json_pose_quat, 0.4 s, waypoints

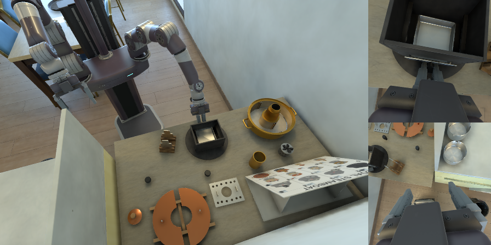R 437 -202 313, 50 4 -87, 8 -100 0, 94. L 631 276 28, 52 -17 -83, -32 -95 0, 17. Base. Camera 1078 -59 877, -50 25 -83, 52 86 -5
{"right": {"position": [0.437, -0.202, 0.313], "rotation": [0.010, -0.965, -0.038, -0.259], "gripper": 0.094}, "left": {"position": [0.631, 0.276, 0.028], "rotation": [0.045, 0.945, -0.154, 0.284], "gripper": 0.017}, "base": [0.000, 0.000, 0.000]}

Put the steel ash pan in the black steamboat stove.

{"left": {"position": [0.636, 0.275, 0.028], "rotation": [0.045, 0.945, -0.154, 0.287], "gripper": 0.000}}
